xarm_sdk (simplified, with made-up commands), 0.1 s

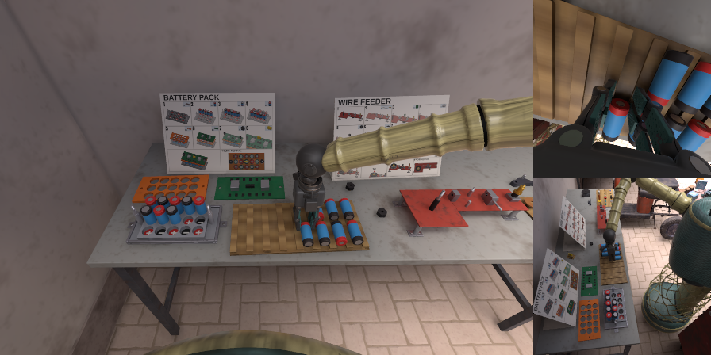R 621 3 35, -5 -2 -100, 26 -97 0, 31. Base. Camera 131 17 666, 71 16 -69, 21 -98 0
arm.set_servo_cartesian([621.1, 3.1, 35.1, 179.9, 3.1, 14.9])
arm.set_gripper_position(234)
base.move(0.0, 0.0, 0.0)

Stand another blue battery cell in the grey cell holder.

arm.set_servo_cartesian([621.1, 3.5, 46.0, 179.9, 3.1, 14.9])
arm.set_gripper_position(151)
